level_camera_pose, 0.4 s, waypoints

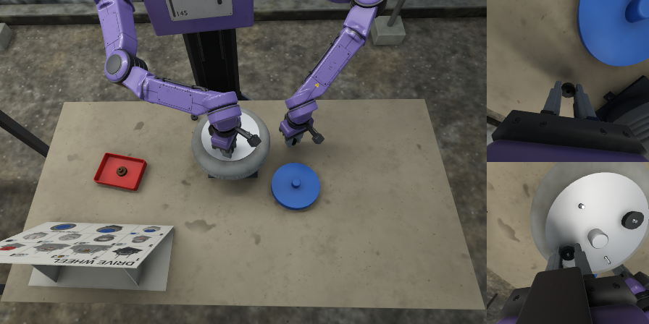R -68 790 408, 0 100 0, 36 0 93, 26. L 138 906 496, 0 100 0, -88 0 -47, 25. Base. Camera 957, -3 91 42, 100 3 0
R483698352500600500536500593026 L535726374500600500412500453025 B500500500

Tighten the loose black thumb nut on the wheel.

R483698352500600500590500544000 L535727374500600500412500453000
